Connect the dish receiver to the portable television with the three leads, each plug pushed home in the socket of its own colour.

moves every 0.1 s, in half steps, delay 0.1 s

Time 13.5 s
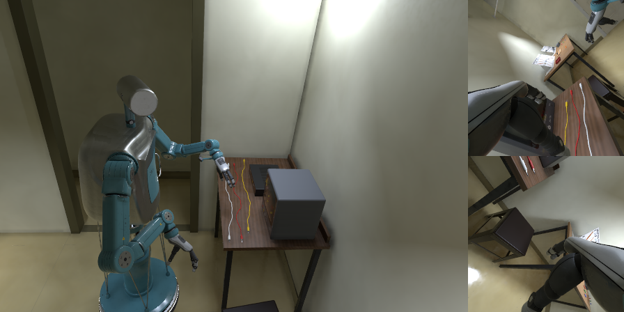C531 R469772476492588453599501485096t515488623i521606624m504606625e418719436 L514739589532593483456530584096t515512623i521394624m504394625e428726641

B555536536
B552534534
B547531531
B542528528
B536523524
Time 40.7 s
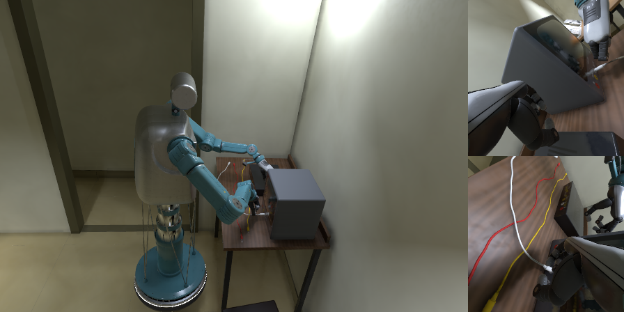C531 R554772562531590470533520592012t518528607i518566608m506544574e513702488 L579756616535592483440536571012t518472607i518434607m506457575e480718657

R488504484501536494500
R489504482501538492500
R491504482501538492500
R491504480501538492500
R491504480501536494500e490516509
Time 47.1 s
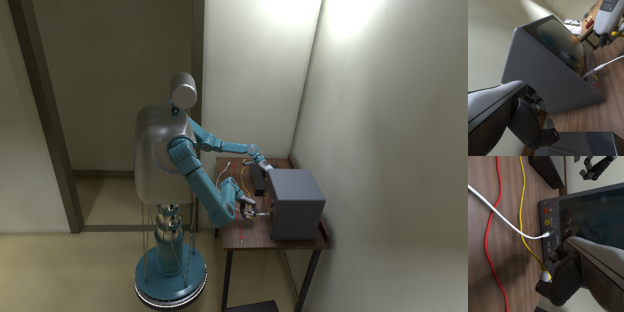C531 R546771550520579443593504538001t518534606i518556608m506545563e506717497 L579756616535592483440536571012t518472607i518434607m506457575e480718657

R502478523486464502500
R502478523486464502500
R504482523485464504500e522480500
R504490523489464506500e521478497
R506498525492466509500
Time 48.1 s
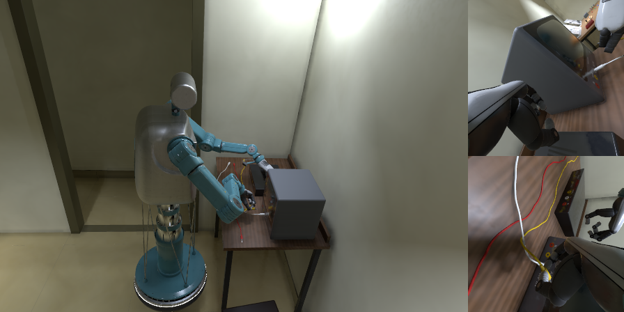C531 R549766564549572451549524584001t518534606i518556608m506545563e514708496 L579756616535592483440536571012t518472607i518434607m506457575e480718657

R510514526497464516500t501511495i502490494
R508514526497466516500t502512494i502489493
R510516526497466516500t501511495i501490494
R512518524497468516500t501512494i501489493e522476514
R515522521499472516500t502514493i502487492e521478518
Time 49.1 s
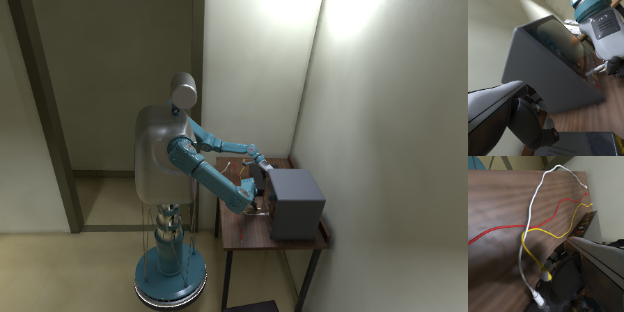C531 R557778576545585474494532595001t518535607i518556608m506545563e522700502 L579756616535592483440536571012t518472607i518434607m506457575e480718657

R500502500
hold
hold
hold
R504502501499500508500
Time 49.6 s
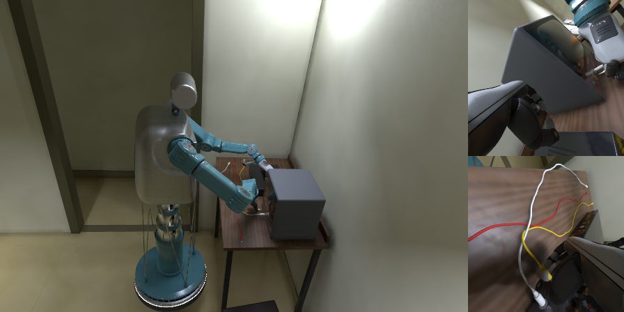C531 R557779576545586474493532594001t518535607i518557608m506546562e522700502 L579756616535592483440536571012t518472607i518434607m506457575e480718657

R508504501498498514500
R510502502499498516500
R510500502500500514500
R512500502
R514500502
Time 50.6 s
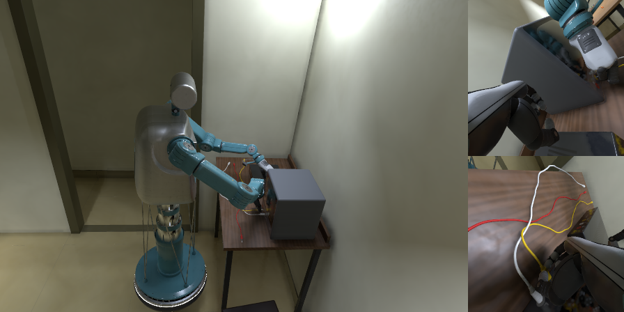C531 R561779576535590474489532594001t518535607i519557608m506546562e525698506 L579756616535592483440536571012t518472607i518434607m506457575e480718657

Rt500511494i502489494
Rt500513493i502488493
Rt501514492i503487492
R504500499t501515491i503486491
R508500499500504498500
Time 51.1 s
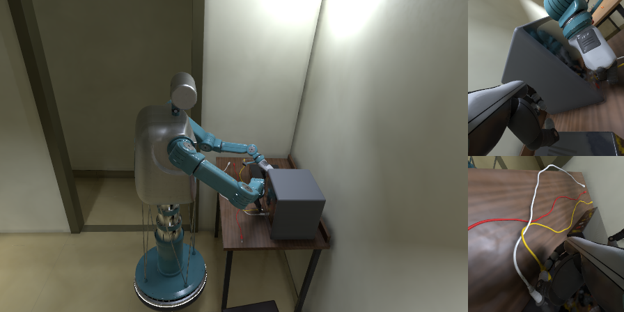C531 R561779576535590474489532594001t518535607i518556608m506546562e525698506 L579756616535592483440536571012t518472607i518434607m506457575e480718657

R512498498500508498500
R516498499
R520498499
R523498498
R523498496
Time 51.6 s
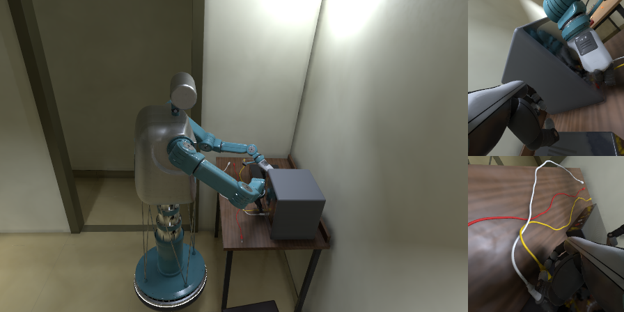C531 R562779576534590473492532594001t519535607i519556608m506546562e525698507 L579756616535592483440537571012t518472607i518434607m506457575e480718657

R521498495
R519498495
R519498495
hold
hold
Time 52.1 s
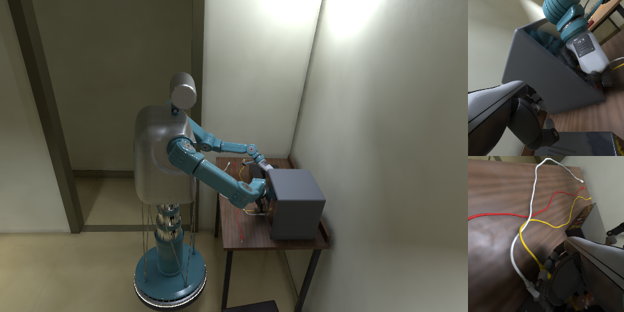C531 R564779576535590473492532594001t520535606i519557608m506546562e525698507 L578756616536592483440537571012t518472607i518434607m506457575e480718657

R511498496
R505498497
R498500498
R494500499
R494500499
R494500499t500514492i502487492
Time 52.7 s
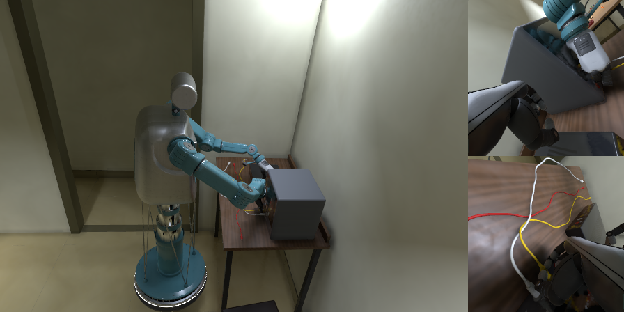C531 R564779576535590473492532595001t519535606i519557608m506546562e525698507 L579756616535592483440536571012t518472607i518434607m506457575e480718657

Rt501515491i503486491
hold
hold
R498500502
Rt502511494i502489493
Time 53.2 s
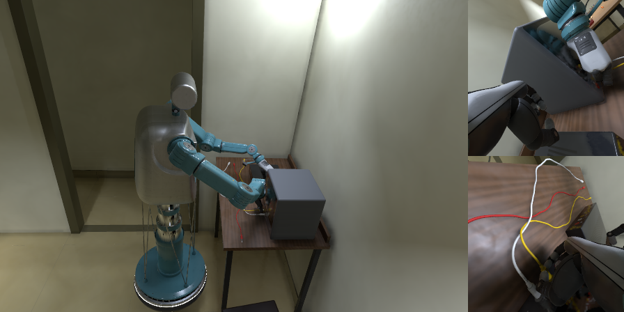C531 R563779576535590472493532594001t517535606i518557608m506546562e525698507 L579756616535592483440536571012t518472607i518434607m506457575e480718657

Rt501504498i501496498
Rt500499500i500501500
Rt500498500
Rt500498500i500502500
Rt500497501i500503500
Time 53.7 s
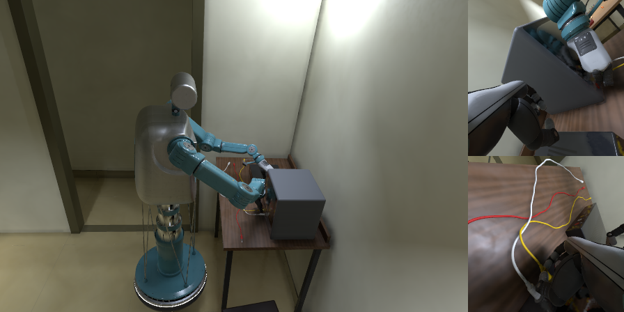C531 R563779576535590473493532594002t517534607i518557609m506546562e525698507 L579756616535592483440536571012t518472607i518434607m506457575e480718657

Rt500494500i499507500m500499502
Rt500494501i499507500m500498506
Rt500497499i499505499m500498507
Rm500499507
Rm500500506
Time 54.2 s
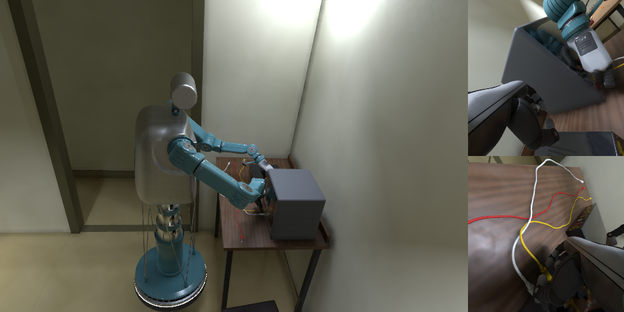C531 R563779576535590472492532594012t517527607i517565608m506543567e525698507 L579756616535592483440536571012t518472607i518434607m506457575e480718657

R496494501
R489484502m500500503
R481472503500502498500
R475466502500504498500
R472470495500510498500
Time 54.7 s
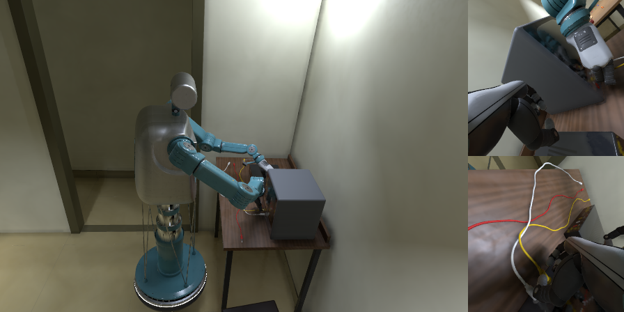C531 R561776577535589472493532595012t517528606i517566608m506543574e525697505 L579756616535592483440536571012t518472607i518434607m506457575e480718657

R474480484501520496500
R476492472503528494500e487502467
R480500462503534492500
R481504458504538490500
R483504459506538491500
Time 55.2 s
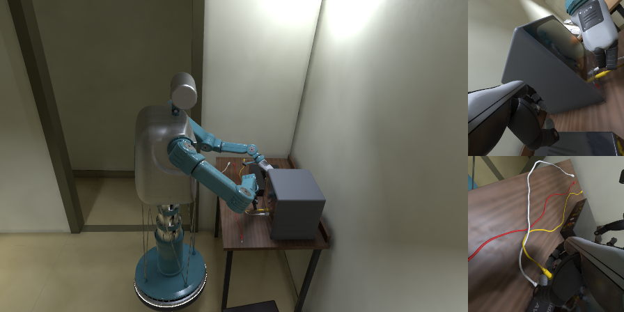C531 R554771571533588467513530594012t517528606i517566608m506543574e522697498 L579756616535592483440537571012t518472607i518434607m506457575e480718657

R483504459504538490500
R483504459504538490500
R481506458504538490500
R481506456504538490500
R481506456504536490500
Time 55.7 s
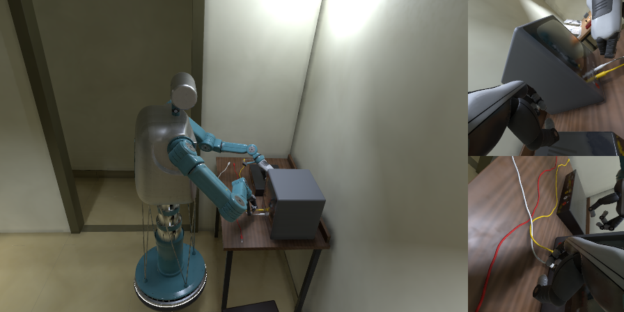C531 R549772560528587460548524585012t517528606i517566608m506543574e515702490 L579756616535592483440537571012t518472607i518434607m506457575e480718657

R483504459504536490500
R483504459503538492500
R481504456503538492500
R481504456504538490500
R481504456504538490500e482506487
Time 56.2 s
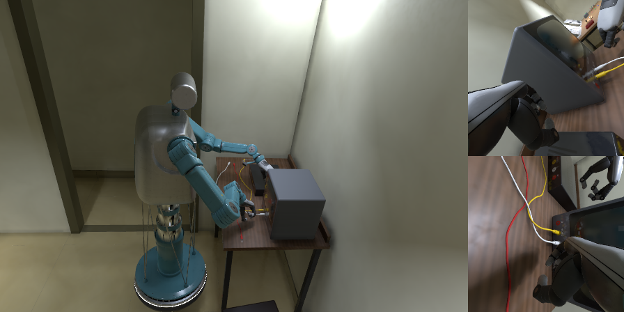C531 R544773548520587455575516564012t517528606i517566608m506543574e508706484 L579756616535592483440537571012t518472607i518434607m506457575e480718657

R483506457504538490500
R483506457504538490500
R481504456503538492500
R483504455503536492500
R483504457502536490500
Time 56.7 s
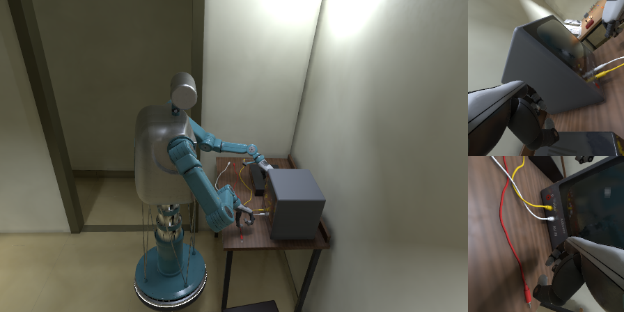C531 R539774538512588453592507538012t517528606i517566608m506543574e503708481 L579756616535592483440536571012t518472607i518434607m506457575e480718657

R484504461501534492500
R488502474503524494500
R493502483501514496500
R495502491500508498500
hold
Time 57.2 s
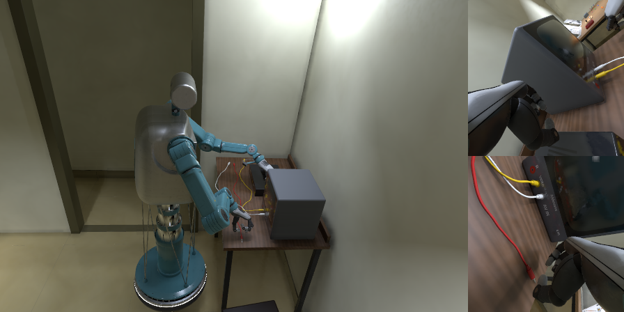C531 R535775528505588453599500511012t517528606i517566608m506543574e499709479 L579756616535592483440536571012t518472607i518434607m506457575e480718657

hold
hold
hold
R502516500500504500500
R502534500500508500500t500502500i500498500e503514517
R502540502i500498499
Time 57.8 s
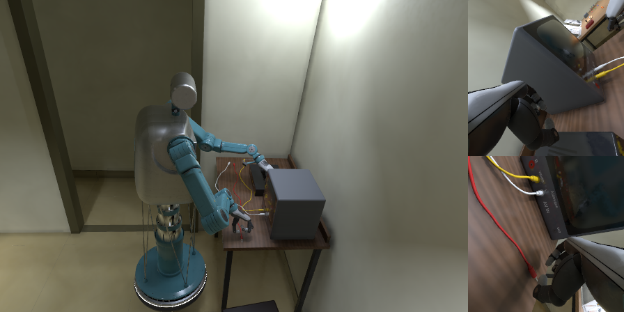C531 R534778527503588453600500506012t517528606i517566608m506543574e498710479 L579756616535592483440536571012t518472607i518434607m506457575e480718657

R502534500500504500500i500498500
R500528500t500502499i500497499
R500520500t501506498i501494498m500500497
Rt501500500i500499500m500501500
Rt500499501i500502501
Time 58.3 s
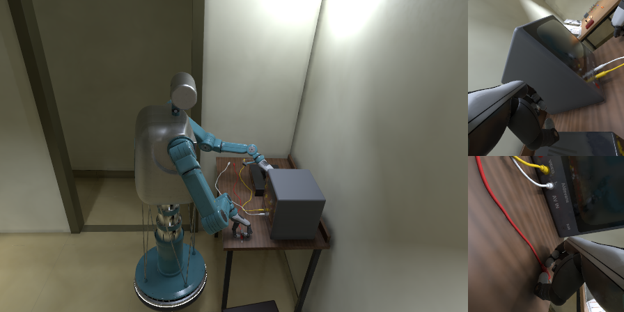C531 R535785528502588453600500504006t517531605i518562607m506543573e498713483 L579756616535592483440536571012t518472607i518434607m506457575e480718657

Ri499504502m500500502
Rt499498501
hold
Rt500502501i500499501
Rt500504500i500496501
hold
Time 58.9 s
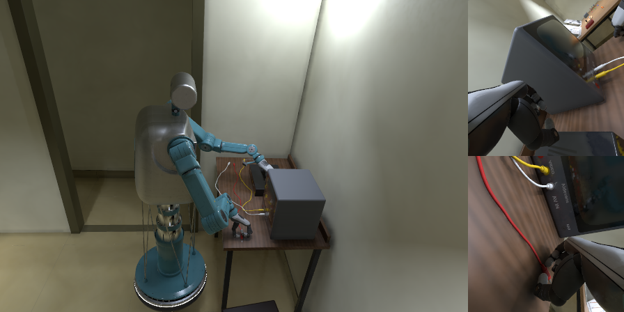C531 R535785528502588453600500504007t517531607i518563608m507543575e498713483 L579756616535592483440536571012t518472607i518434607m506457575e480718657

Rt501504500i501495500
Ri501495500
Rt500502500i500495500
R498504500t500498499i500500499
Rt500500498i500498498m500500498
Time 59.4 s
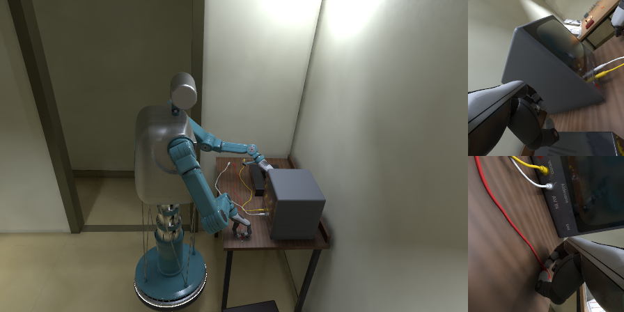C531 R535785528502588453600500504001t518535607i518557608m507543574e498713482 L579756616535592483440536571012t518472607i518434607m506457575e480718657

Rt501503498i501496498m500500497
Rt501504498m500500497
Rt501505499i501495499m500500497
R498502500m500500497
R498500500t500505498m500500497
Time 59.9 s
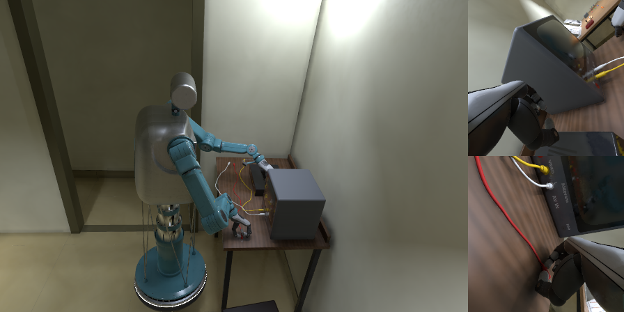C531 R535785528502588453600500504001t518534606i519557607m507543571e498713482 L579756616535592483440536571012t518472607i518434607m506457575e480718657

R498496500t500506498i501494498m500500497
R500488500m500500497
R502482500t500504498i500496498m500500497
R502482502t500502499i500497499
R500484500i500497498m500501499
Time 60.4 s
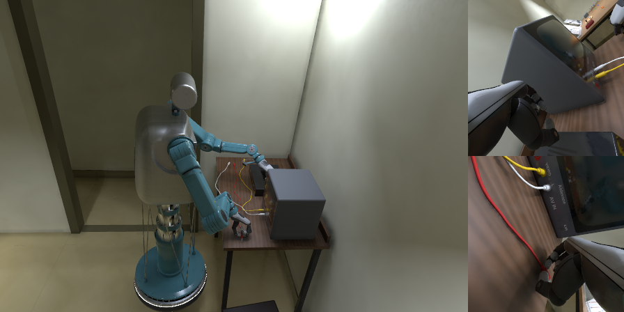C531 R535782528502588453600500504001t518534607i518557608m507543566e498712482 L579756616535592483440536571012t518472607i518434607m506457575e480718657

R500490500m500501500
Rm500500501
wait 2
R502494502498498500500t501505498i501496498
R503488507498494500500t501507497i501494497m500501499
R505482517494486499500m500501498
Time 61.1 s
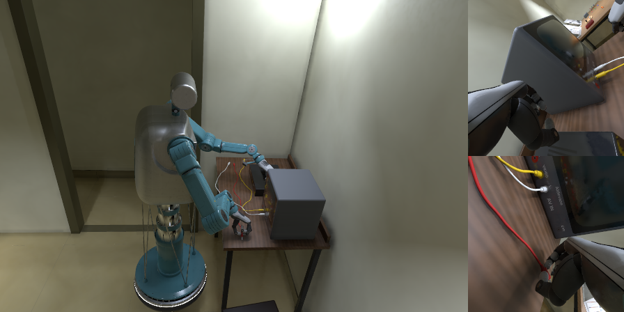C531 R535780528502588453600500504001t518534606i518557608m507544566e499712481 L579756616535592483440536571012t518472607i518434607m506457575e480718657

R508478528490478500500t501508496i501493496
R510478540488472500500m500500498
R511478544488468500500
R513478547486464500500e527496523
R513478547486464500500
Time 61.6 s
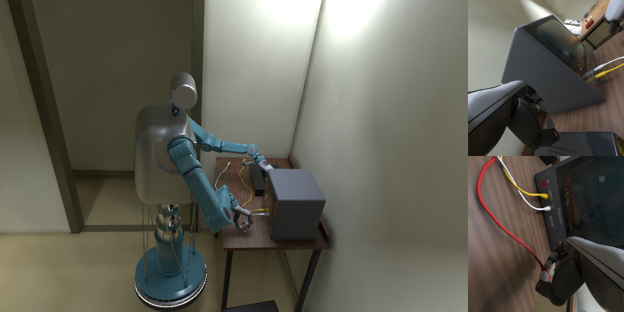C531 R537775536513584447597501525001t518535606i518557608m507545563e502712485 L579756616535592483440536571012t518472607i518434607m506457575e480718657

R513478547486464500500
R511478544486464500500
R511478544486466500500
R513478543486466500500
R513478545486464500500
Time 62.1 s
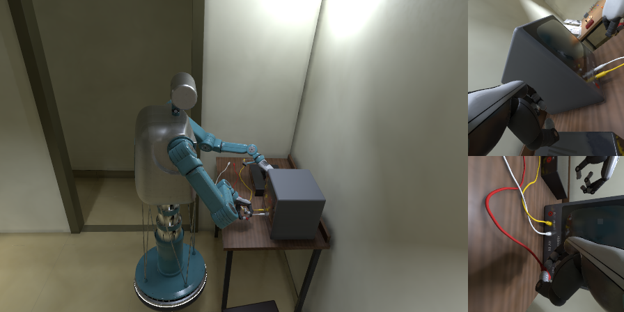C531 R541768547531576443584506554001t518535606i518557608m507544563e508711491 L579756616535592483440536571012t518472607i518434607m506457575e480718657

R511480542486464502500
R511488544489464504500e523482518
R511496544493464507500
R513504545494466509500
R513512543496466513500
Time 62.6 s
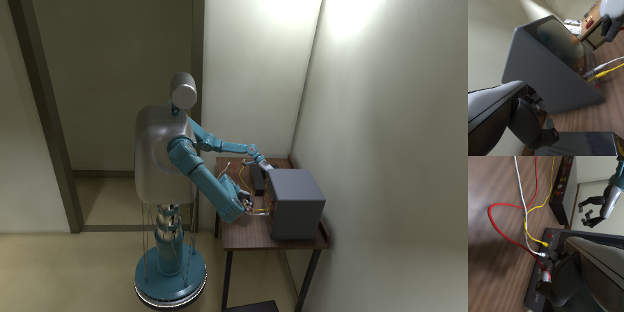C531 R545764558547571447564514576001t518535606i518557608m507544563e514707495 L579756616535592483440536571012t518472607i518434607m506457575e480718657

R513514545499464516500
R513514545499464516500t501509496i502491495m500501500
R513514545500464514500t501510495i502490494
R513516545499464516500t501512494i502489493
R513516545499466516500t502513493i503487492
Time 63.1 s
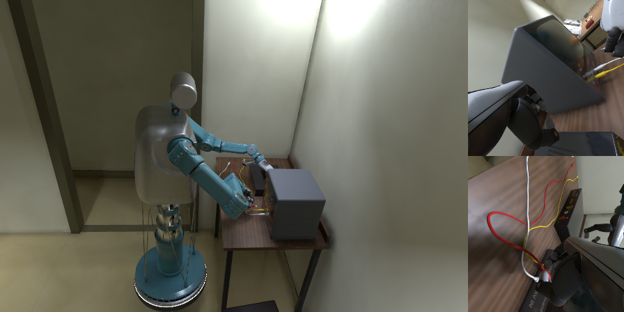C531 R549768572553576463531524592001t518535607i519556608m507545563e518703498 L579756616535592483440536571012t518472607i518434607m506457575e480718657

R513514543497466516500t502515492i503486491
R516518539497468516500t502516491e526476529
R519522532499474518500e523476530
R521528520501484520500e519482530
R521528510501492518500
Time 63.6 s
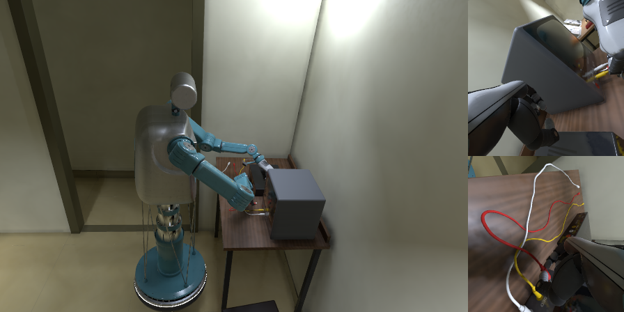C531 R553773582551582475502528596001t518535607i519556608m507545563e524698505 L579756616535592483440536571012t518472607i518434607m506457575e480718657

R517522505500498514500
R512514504499500508500t501514493i502487492
R504508501499500504500t501509495i502491494m500500499
R500502498t500507497i500493496
hold
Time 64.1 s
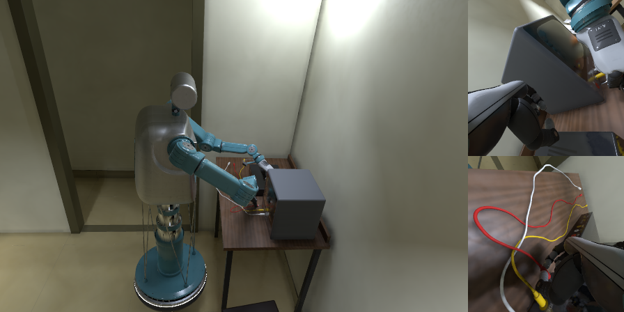C531 R557779585542588478493528596001t518535607i520556608m507545563e527697510 L579756616535592483440536571012t518472607i518434607m506457575e480718657

hold
Rt501507496
hold
hold
R504502501499498506500
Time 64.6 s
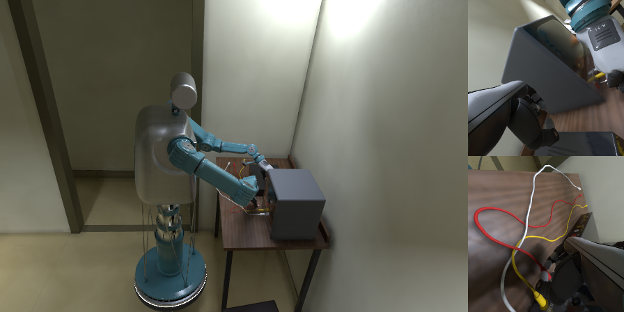C531 R556778584541588478493527596001t518535607i518556608m507545562e527696510 L579756616535592483440536571012t518472607i518434607m506457575e480718657

R508504501498498512500
R510502502498500512500
R510502502499500508500
R512500500
R512498500
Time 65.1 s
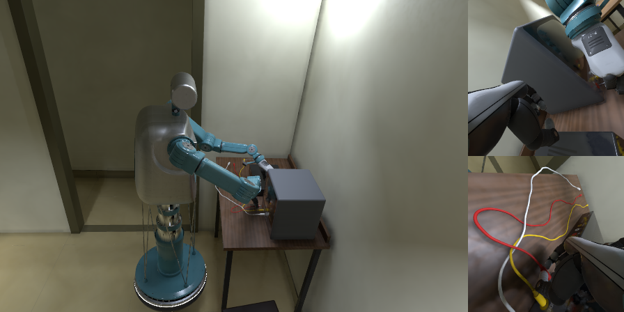C531 R558779585535591477490528596001t518535607i518556608m507545562e528695512 L579756616535592483440536571012t518472607i518434607m506457575e480718657

R512496502
R510498502
Ri502492495
Rt500509495i502491494
R504498499t500511494i502489493
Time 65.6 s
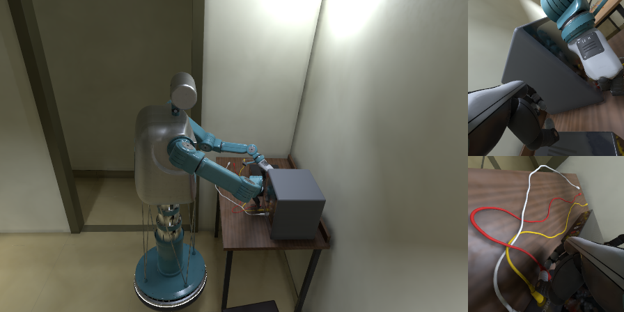C531 R560779585535591477490528595001t518535607i518556608m507545562e528694513 L579756616535592483440536571012t518472607i518434607m506457575e480718657

Rt500513493i502488492
Rt501515492i503486491
R508500499500504500500t501515491
R512500500500506498500
R516500501
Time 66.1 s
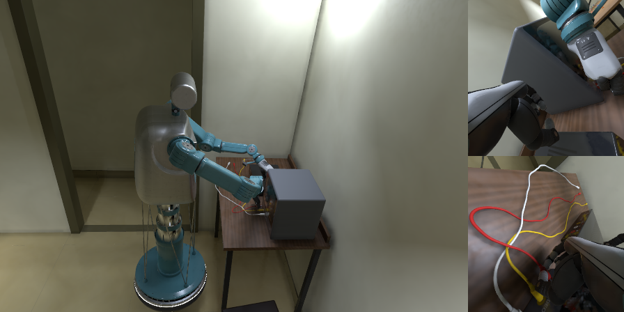C531 R561779585534591477491528596001t518535607i519556608m507545562e528694513 L579756616535592483440536571012t518472607i518434607m506457575e480718657

R518498499
R523498498
R523498496
R521498495
R517498493
